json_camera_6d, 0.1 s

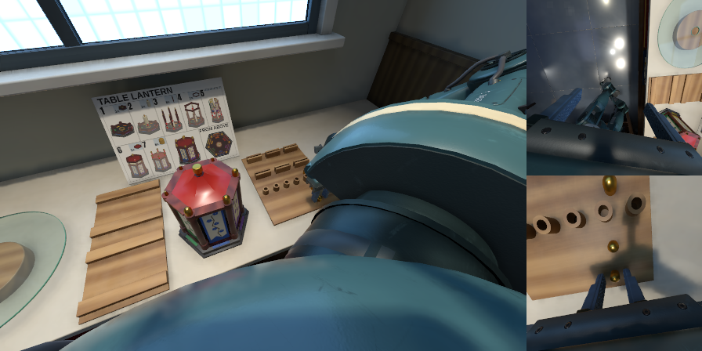R 188 68 698, 0 67 74, 91 -31 28, 32. L -421 229 24, 1 67 74, -6 -74 67, 110. Base. Head -49 48. Camera 1371, 0 -67 -74
{"right": {"position": [0.188, 0.068, 0.698], "rotation": [-0.412, -0.676, 0.611, 0.911, -0.305, 0.277], "gripper": 0.032}, "left": {"position": [-0.421, 0.229, 0.024], "rotation": [-0.998, 0.051, -0.037, -0.063, -0.736, 0.674], "gripper": 0.110}, "base": [0.000, 0.000, 0.000], "head": [-0.856, 0.832]}

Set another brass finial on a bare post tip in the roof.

{"right": {"position": [0.189, 0.072, 0.702], "rotation": [-0.413, -0.675, 0.611, 0.911, -0.306, 0.277], "gripper": 0.032}, "left": {"position": [-0.422, 0.229, 0.024], "rotation": [-0.998, 0.051, -0.037, -0.063, -0.736, 0.674], "gripper": 0.110}, "base": [0.000, 0.000, 0.000], "head": [-0.855, 0.832]}
